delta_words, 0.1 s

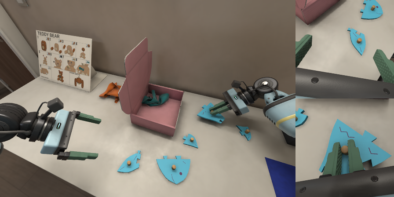R 312 457 360, -73 68 0, 0 0 100, 13. L -170 367 184, 75 64 15, 18 1 -98, 110. Base. Head 0 46. Camera 510, 0 72 70, 100 0 0

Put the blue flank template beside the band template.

R right 13 up 23 tipaway 0 close 13 B500500500
